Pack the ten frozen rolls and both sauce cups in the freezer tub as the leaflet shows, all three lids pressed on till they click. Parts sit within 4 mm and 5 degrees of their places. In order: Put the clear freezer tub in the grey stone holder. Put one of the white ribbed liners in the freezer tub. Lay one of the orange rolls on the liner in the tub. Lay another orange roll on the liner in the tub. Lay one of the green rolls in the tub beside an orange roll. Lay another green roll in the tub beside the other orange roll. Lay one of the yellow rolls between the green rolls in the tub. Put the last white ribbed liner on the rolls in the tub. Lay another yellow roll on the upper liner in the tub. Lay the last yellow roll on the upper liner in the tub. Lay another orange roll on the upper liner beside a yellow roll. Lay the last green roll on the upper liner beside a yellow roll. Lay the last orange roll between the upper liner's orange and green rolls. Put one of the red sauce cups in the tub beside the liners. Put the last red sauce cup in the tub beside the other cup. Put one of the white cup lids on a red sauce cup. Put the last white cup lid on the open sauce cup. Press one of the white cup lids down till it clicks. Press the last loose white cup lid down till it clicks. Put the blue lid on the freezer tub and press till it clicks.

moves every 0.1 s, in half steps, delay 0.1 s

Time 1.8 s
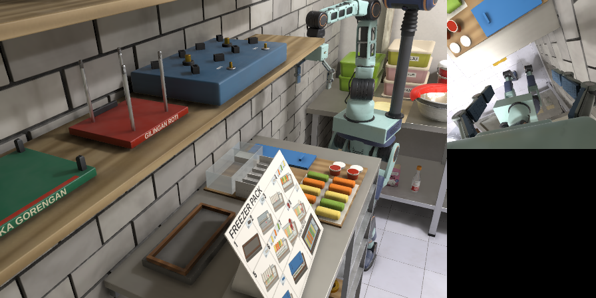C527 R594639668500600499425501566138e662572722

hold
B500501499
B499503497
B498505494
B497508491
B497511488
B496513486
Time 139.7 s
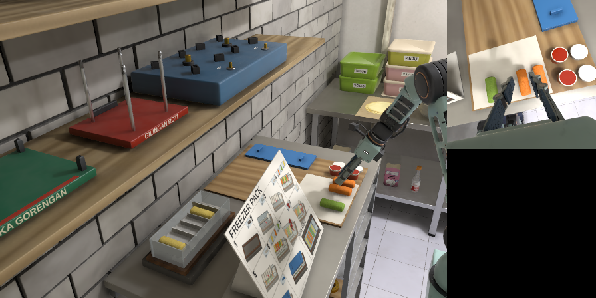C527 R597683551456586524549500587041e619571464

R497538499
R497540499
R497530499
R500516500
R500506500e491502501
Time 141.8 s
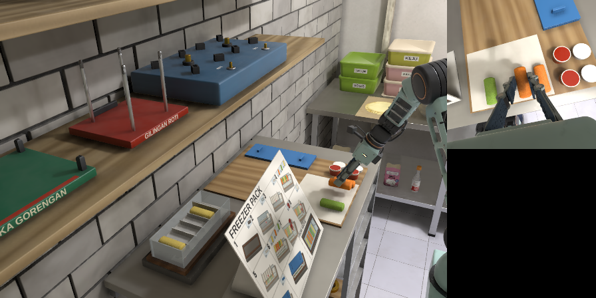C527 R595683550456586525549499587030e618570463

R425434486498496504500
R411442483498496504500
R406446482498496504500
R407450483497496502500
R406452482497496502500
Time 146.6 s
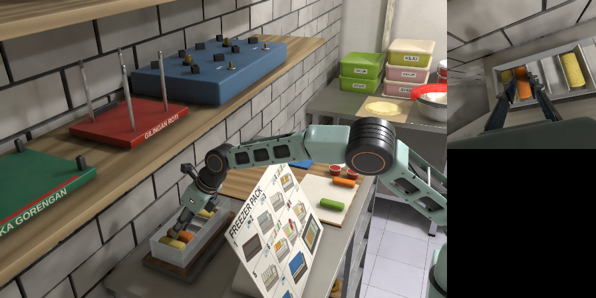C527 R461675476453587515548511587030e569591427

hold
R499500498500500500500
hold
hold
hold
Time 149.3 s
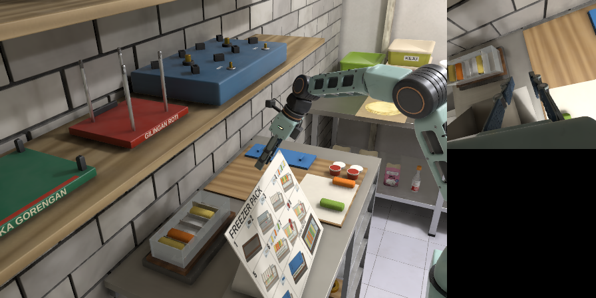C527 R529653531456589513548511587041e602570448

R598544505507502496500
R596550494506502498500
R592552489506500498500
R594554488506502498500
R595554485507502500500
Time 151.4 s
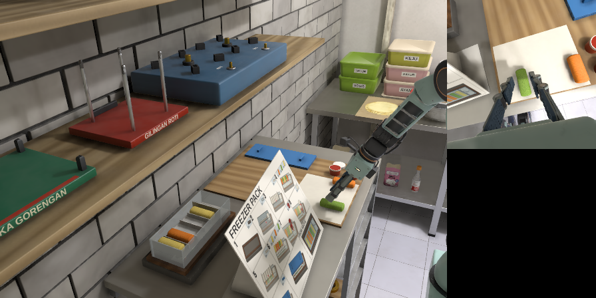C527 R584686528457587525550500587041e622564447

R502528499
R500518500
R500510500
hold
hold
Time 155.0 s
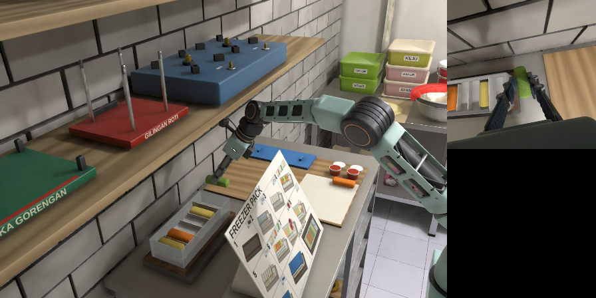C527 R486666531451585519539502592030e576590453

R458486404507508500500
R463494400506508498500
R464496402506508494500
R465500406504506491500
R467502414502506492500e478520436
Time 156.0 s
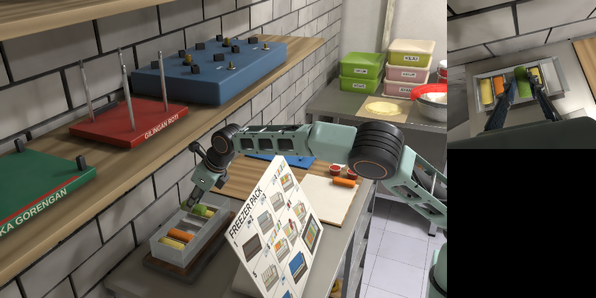C527 R470665492459586530549493587030e570590421

hold
hold
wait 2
R499514503502500496500
R499528503
R499540503503500498500
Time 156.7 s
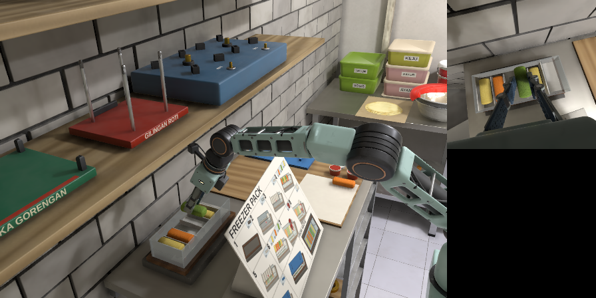C527 R470667492461587530549492587030e569591421

R501544502
R500536500
R500524500
R500510500499500498500
hold
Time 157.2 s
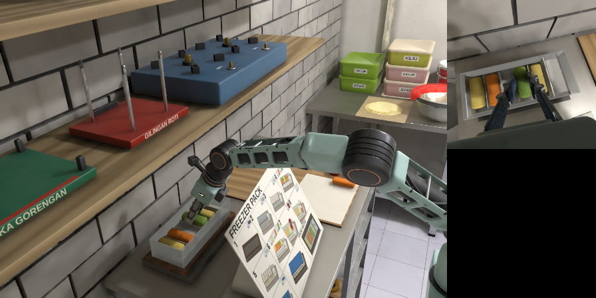C527 R470676492461587531549490587030e567594421

hold
hold
R500500500500500500510
R500500500500500500504
hold
hold
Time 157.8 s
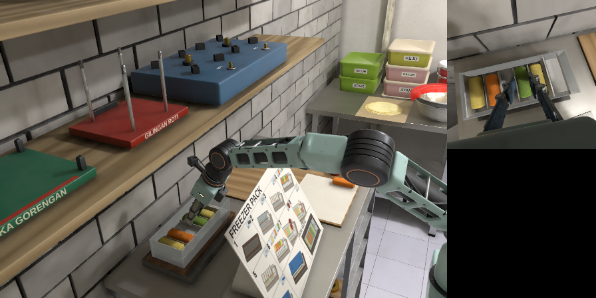C527 R470676493462587531549490587035e566595421

hold
hold
hold
hold
R500480500
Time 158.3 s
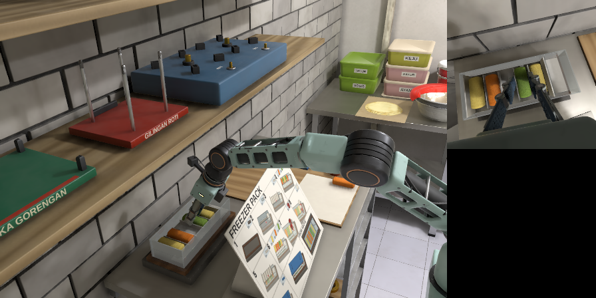C527 R470676492462587531549490587035e566595421

R502460503
R513450525
R525458551499498503500
R535474577498496504500
R543488594496496505507e516484559
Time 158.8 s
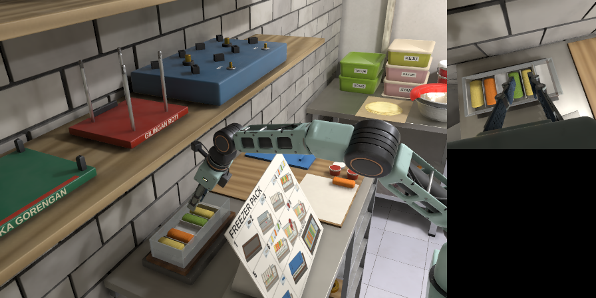C527 R474666500460587530548491587035e569591424

R544502600495496503500
R544508600495496503500
R545514602495496503500
R547518598495496503500
R556524592496496500500
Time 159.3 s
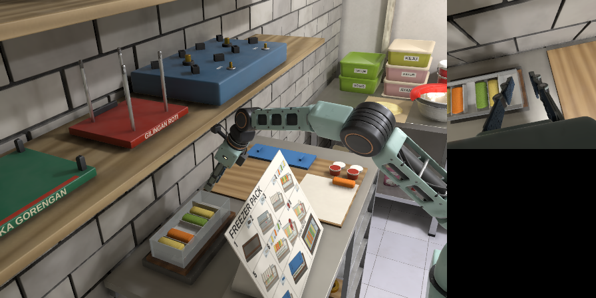C527 R486667527457587525544496590042e573589443

R566526586496496500500e517508560
R577526574
R588526560498500501500
R596522548498500501500
R603518539
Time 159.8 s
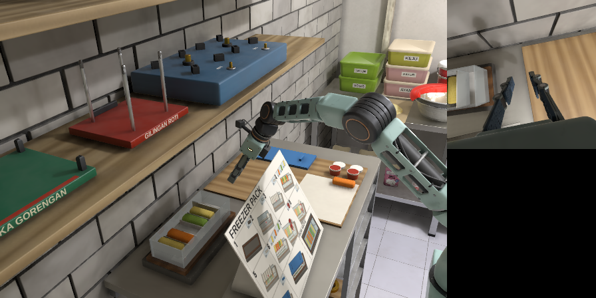C527 R506674547455587521542499591042e579589459

R606516530497502499500
R608512522
R612508519499504498500e544474506
R611506515e542474502
R609506512500502500500e543476504
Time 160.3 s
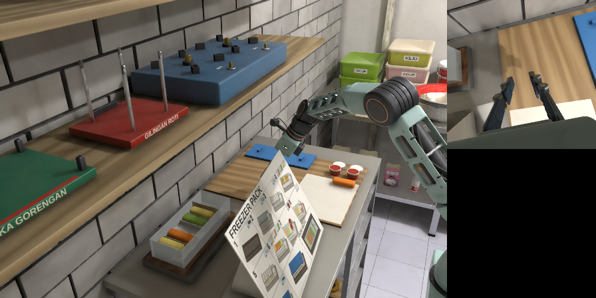C527 R535677554455587522544500590042e592582464

R612506512500504500500
R612506512499504498500
R609506512
R610508513499502498500
R610508513499504498500
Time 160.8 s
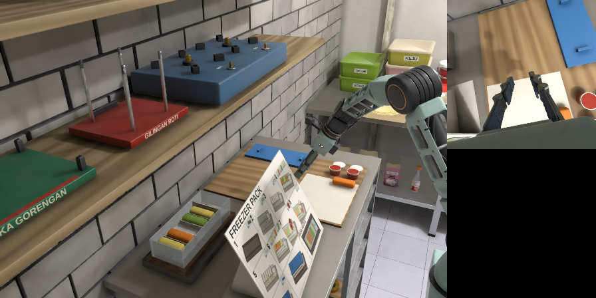C527 R565679558456587523546500589042e604576465

R609506512
R609506512500504500500
R606508514
R597508512
R571510507499502498500e513506518
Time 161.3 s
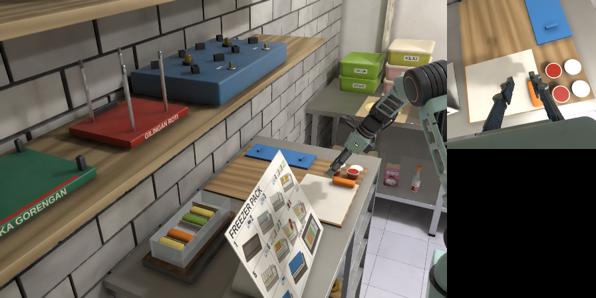C527 R594681561456586525549500587042e615574469

R544512503
R520508502
R508502502
hold
hold
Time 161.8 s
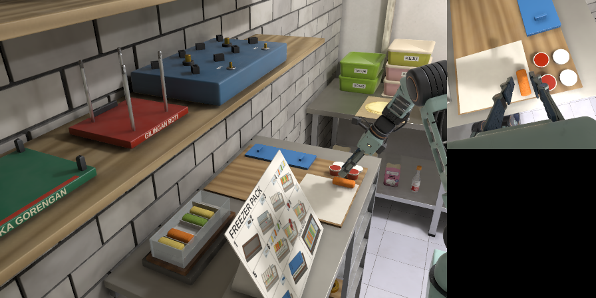C527 R603683562457587525549500587042e618575472

hold
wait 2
R500520500
R500540500
R500542500
R502532499
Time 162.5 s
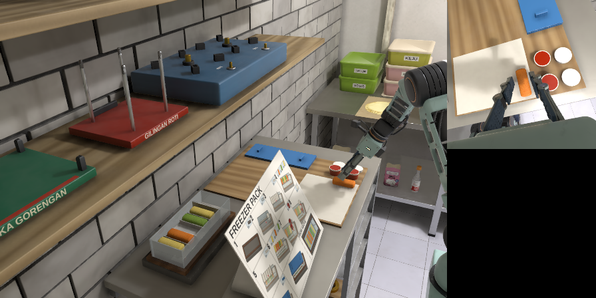C527 R603687562457587525549500587042e617577474

R501518497
R500508500
hold
hold
R500500500500500500460
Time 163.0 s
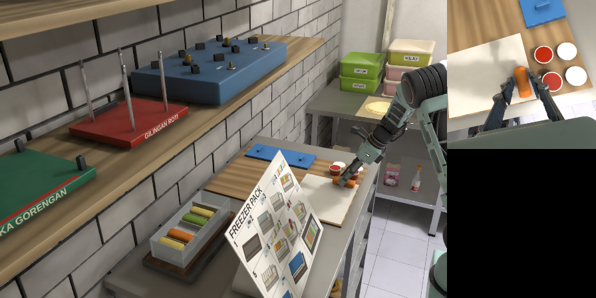C527 R603691562457587525549500587042e617578477

R500500500500500500460
R500500500500500500460
R500500500500500500465
hold
hold
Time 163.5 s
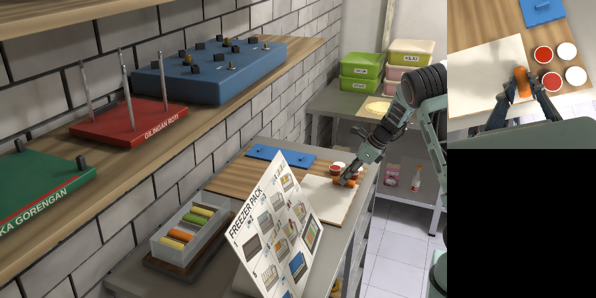C527 R603691562457587525549500587031e617578477

hold
hold
R500478500
R497458499
R477452498498498501500
R452460495
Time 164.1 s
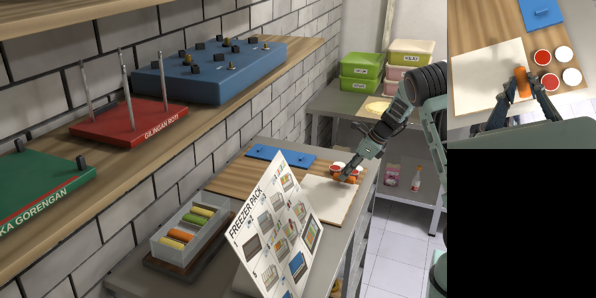C527 R602686562457587525549500587030e618576474

R422472492498498501500
R401480489498498501500
R393486487498496501500
R390488487499496503500e460504482
R390490487499496503500
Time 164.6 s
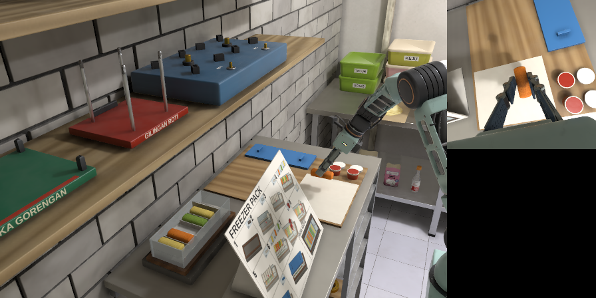C527 R579679559455587522547502588030e612575468

R390488487499496503500
R392490486499496503500
R389490485499496503500
R388490488499496503500
R391490488499496503500
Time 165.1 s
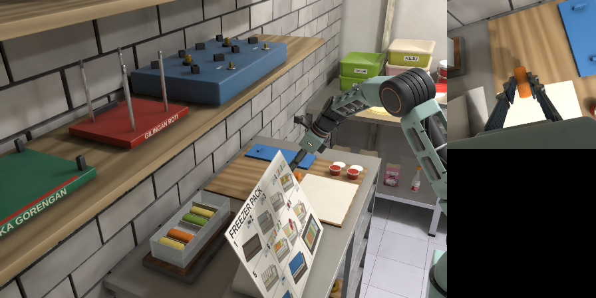C527 R548676555453586519544504590030e601578466

R390492487499496503500
R391492484499496503500
R392488483499498503500
R395484479499498503500e454530491
R396480474e454528487
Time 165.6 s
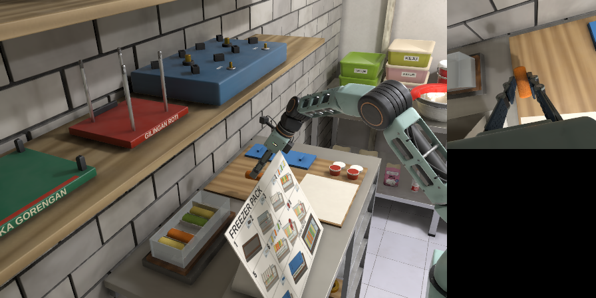C527 R519674551452586516541506591030e589584465

R396476466e459524483
R402470458502500503500e463516476
R409472446
R418472434503502505500
R429476422505504504500
